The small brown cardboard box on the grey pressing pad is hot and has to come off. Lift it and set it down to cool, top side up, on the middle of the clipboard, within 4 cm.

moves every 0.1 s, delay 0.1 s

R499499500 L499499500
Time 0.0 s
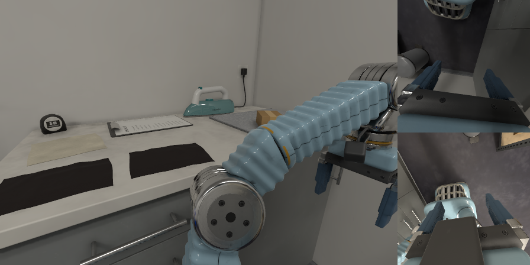C518 R623571238500600500549500413094e572546187 L574564327500600500451500587094e508546308

R499496500 L499496500
R499489500e501491501 L499489500e501491500
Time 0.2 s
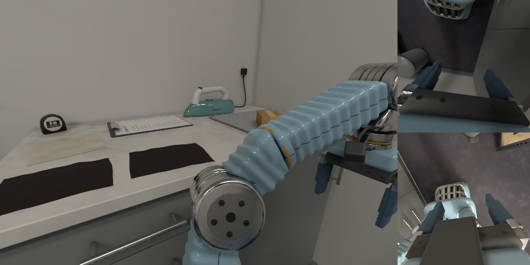C518 R623571238500600500549500413094e572546187 L574564327500600500451500587094e508546308

R500480499e500482500 L499480499e501482500
R500473499e501476501 L499473499e502476500
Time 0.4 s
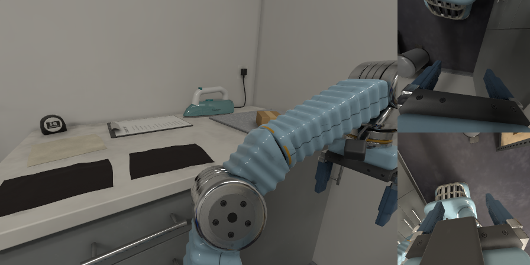C518 R623568238500600500549500413094e572544188 L574561327500600500451500587094e509544308

R499471499e501477503 L499471499e503476497
R499473500e501477502 L500473500e503477498
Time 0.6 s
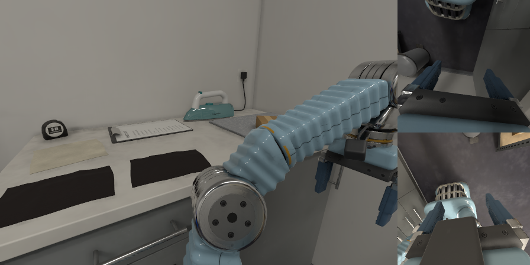C518 R621567238500600500549500413094e570544188 L571560327500600500451500587094e507544307

R499474500e501476501 L500473499e502476499
R500476500e500476500 L500476500e500477503
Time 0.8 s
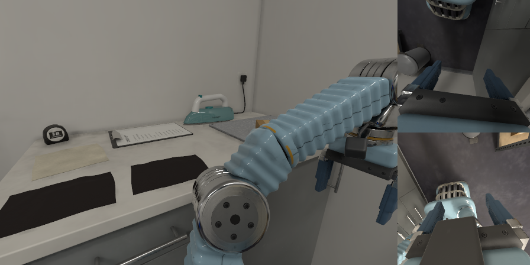C519 R625567238500600500549500413094e574543187 L575559326500600500451500587094e511543306

R499481499e499476498 L499481499e496477503
R499488500e499484497 L499489500e496485502
